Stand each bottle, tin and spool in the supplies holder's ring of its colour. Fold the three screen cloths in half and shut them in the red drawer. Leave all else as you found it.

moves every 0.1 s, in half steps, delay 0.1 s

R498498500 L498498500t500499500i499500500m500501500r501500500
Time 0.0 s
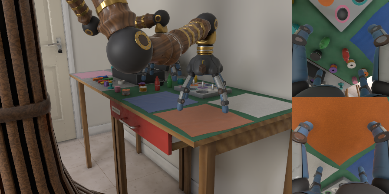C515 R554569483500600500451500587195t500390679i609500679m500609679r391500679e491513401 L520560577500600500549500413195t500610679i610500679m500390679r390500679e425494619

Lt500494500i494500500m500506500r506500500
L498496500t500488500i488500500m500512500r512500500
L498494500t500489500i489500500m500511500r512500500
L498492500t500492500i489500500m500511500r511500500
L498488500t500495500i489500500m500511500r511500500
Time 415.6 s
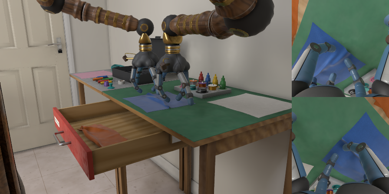C515 R527569501500600500463500593195t500361660i523500679m500637662r478500679e560493402 L500570546500600500463500593195t500639660i532500679m500361661r468500679e401467540

R492500494500506500500 L502500499500506500500
R491500492500508500500 L502502499500508500500
R489500493500508500500 L502504499502508499500
R489500493502508499500 L502504499502508499500
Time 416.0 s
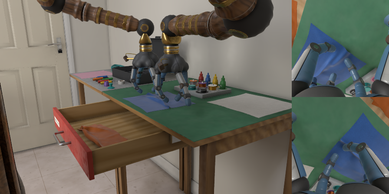C515 R525569500500600500468500595195t500361660i523500679m500637662r478500679e559494402 L500570546500600500468500595195t500639660i532500679m500361661r468500679e401467540

R488502492502508499500 L500504497500508500500
R491504492500506500500 L500504497500506500500
R495506494 L499504498
R497508497 L499504498
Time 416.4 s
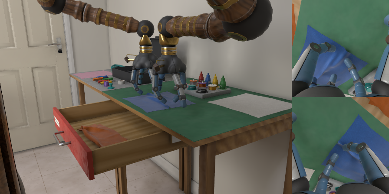C515 R523570500500600500473500596195t500361660i523500679m500637662r478500679e559496401 L501572547500600500473500596195t500639660i532500679m500361661r468500679e402468540

R497510497 L499504498
R497510497 L500504497
R500508497
R500504497 L499500496
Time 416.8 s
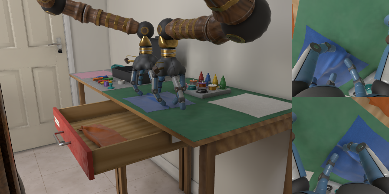C515 R523573499500600500473500596195t500361660i523500679m500637662r478500679e558497401 L501573547500600500473500596195t500639660i532500679m500361661r468500679e402469540

hold
L499498498
hold
hold
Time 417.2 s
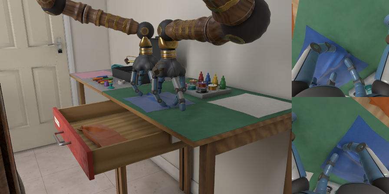C515 R523573499500600500473500596195t500361660i523501679m500637662r478500679e558497401 L501574547500600500473500596195t500639660i532500679m500361661r468500679e402469540

R500502497 L500500497
R500504497 L500504497
R500504497 L500504497
R500502497 L499502498
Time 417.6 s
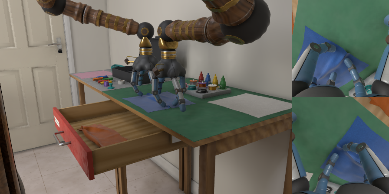C515 R523574499500600500473500596195t500361660i523501679m500637662r478500679e557497401 L501574547500600500473500596195t500639660i532500679m500361661r468500679e402469540

hold
hold
Ri500499500
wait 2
Li495500500r505500500
hold
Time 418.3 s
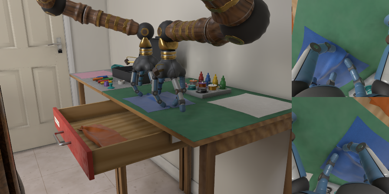C515 R523574499500600500473500596195t500361660i522500679m500637662r478500679e557497401 L501574547500600500473500596195t500639660i532500678m500361661r468500679e402470540

hold
Li495500500r505500500
Li495500500r505500500
Lr505500500
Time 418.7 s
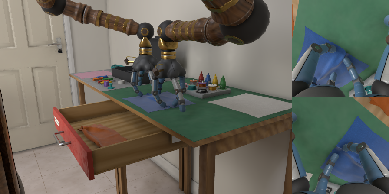C515 R522574499500600500473500596195t500361660i522500679m500637662r478500679e557497401 L500574547500600500473500596195t500639660i530499679m500361661r473500679e402469540

Li495501500r505500500
Lr505500500
Li495501500r505500500
Lr505500500
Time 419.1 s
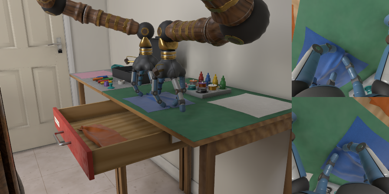C515 R522574499500600500473500596195t500361660i522500679m500637662r478500679e557497401 L500574547499600500473500596195t500639660i530499680m500361661r479500679e402469540

Li495501500r505500500
Lr505500500
Lr506500499
Li495501500r507500498
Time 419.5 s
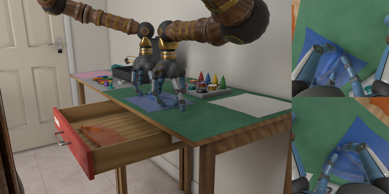C515 R523574499500600500473500596195t500361660i522500679m500637662r478500679e557497401 L500574547499600500473500596195t500639660i529499681m500361661r485500680e402469540

Lr508500497
Lr507500497
Ri495499500r505500500 Li495501500
hold
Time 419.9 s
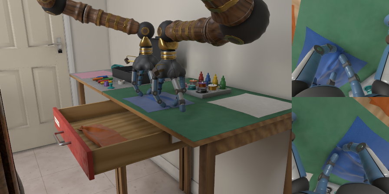C515 R523574499500600500473500596195t500361660i522501679m500637662r478500679e557497401 L500573547499600500473500596195t500639660i529499682m500361661r493500676e402469540

Rr505500500
Ri495499500r505500500 Li494501500
Ri495499500r505500499 Li494501499
Ri495500499r506500499 Li493501499
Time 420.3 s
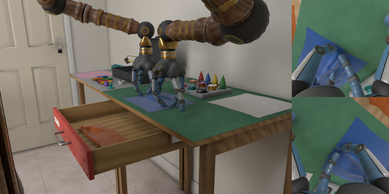C515 R522574499500600500473500596195t500361660i520500680m500637662r483500679e557497401 L500573547499600500473500596195t500639660i528499683m500361661r495500676e403469540

Ri493500498r507500498 Li492501498
Ri492500497r507500497
Ri492499497r506500497 Li491501497
Ri492499497
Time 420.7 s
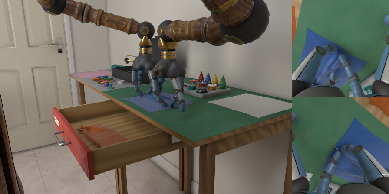C515 R522574499500600500473500596195t500361660i515501680m500637662r492500677e557497401 L500573547498600500473500596195t500639660i527499683m500361661r495500676e403469540

Ri492499497 L505510496
Ri493500497
hold
hold
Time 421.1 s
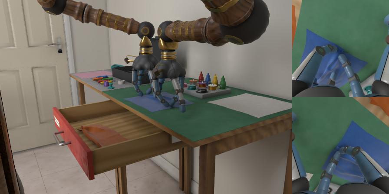C515 R523574499500600500473500596195t500361660i508500677m500637662r493500676e557497401 L500573547498600500473500596195t500639660i527499683m500361661r495500676e403469540

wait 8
Lr494500502
Lr495500501
Lr495500501
Lr495500501
Lr495500501
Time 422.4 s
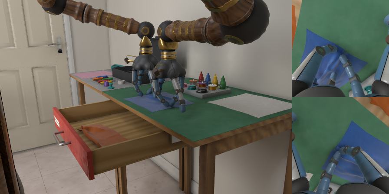C515 R523574499500600500473500596195t500361660i508500677m500637662r493500676e557497401 L500573547498600500473500596195t500639660i527499683m500361661r490500677e403469540

Lr495500501
Lr495500500
Lr495500500
Lr494500501
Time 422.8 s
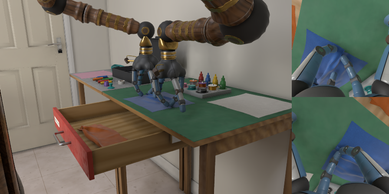C515 R523574499500600500473500596195t500361660i508500677m500637662r493500676e557497401 L500573547498600500473500596195t500639660i527499683m500361661r485500678e403469540

hold
hold
Li504501500
hold
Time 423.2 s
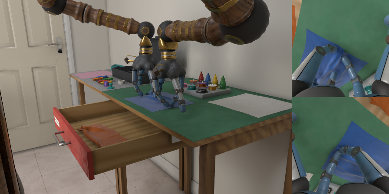C515 R523574499500600500473500596195t500361660i508500677m500637662r493500676e557497401 L500573547498600500473500596195t500639660i527499683m500361661r479500679e403469540

Li502501499
Li498500498
Li496500498
Li495500497
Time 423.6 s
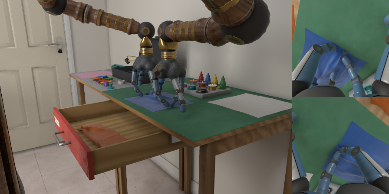C515 R523575499500600500473500596195t500361660i508500677m500637662r493500676e557497401 L500574547499600500473500596195t500639660i530500681m500361661r479500679e403469540

hold
hold
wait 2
L500502497
L499502496
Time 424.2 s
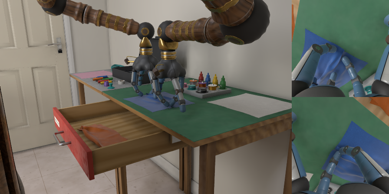C515 R523574499500600500473500596195t500361660i508500677m500637662r493500676e557497401 L500574547499600500473500596195t500639660i529500680m500361661r479500679e402469540

hold
hold
hold
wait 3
L500500497
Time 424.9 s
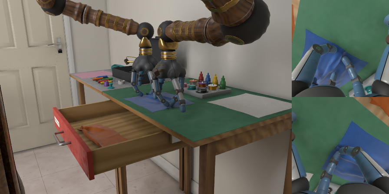C515 R523575499500600500473500596195t500361660i508500677m500637662r493500676e557497401 L500574546500600500473500596195t500639660i527500679m500361661r479500679e402469540

hold
hold
Li498500500
L500498497
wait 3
Li495500500r505500500
hold
Li495500500r505500500
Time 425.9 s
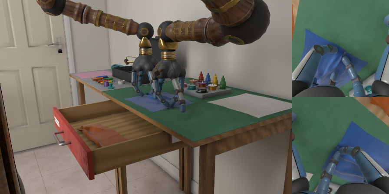C515 R523575499500600500473500596195t500361660i508500677m500637662r493500676e557497401 L500574546500600500473500596195t500639660i525500679m500361661r479500679e401469540

Li495500500r505500500
Li495500500r505500499
Li495500500r506500499
Li494500499r507500498
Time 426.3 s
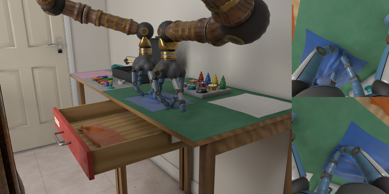C515 R523574499500600500473500596195t500361660i508500677m500637662r493500676e557497401 L500574546500600500473500596195t500639660i521500680m500361661r485500679e401469540

Li493500498r507500497
Li492500498
Li492500497
Li492500497
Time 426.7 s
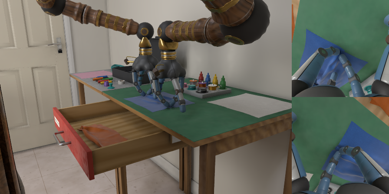C515 R523575499500600500473500596195t500361660i508500677m500637662r493500676e557497401 L500574546500600500473500596195t500639660i516500680m500361661r493500677e401469540

Li491500496
Li493500497
Li495500498
Li497500498
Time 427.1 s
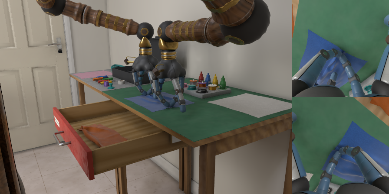C515 R523575499500600500473500596195t500361660i508500677m500637662r492500677e557497401 L500574546500600500473500596195t500639660i508500677m500361661r493500676e401469540

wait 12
R500496497 L500496497
R500492497 L500492497
R499488498 L500488497
R497486497 L499484498
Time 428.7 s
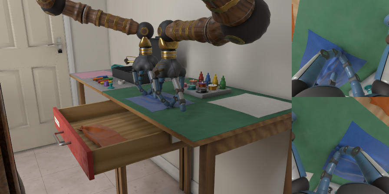C515 R523574499500600500473500596195t500361660i508500677m500637662r492500677e558497401 L500573546500600500473500596195t500639660i508500677m500361661r492500677e401469540

R497484497 L499482498
R500484497 L499482496
R500488497
L500496497
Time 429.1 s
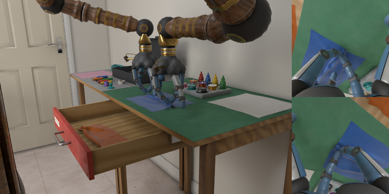C515 R523571499500600500473500596195t500361660i508500677m500637662r492500677e558496401 L500570546500600500473500596195t500639660i508500677m500361661r492500677e400468540

hold
Li502500501r497500502
Li505500501r495500501
Li505500501r495500501
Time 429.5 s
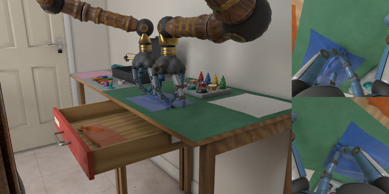C515 R523571499500600500473500596195t500361660i508500677m500637662r492500677e558496401 L500570547500600500473500596195t500639660i509500678m500361661r491500678e400467540

Li505500501r495500501
Li505500501r495500501
Li505500500r495500500
Li505500500r495500500
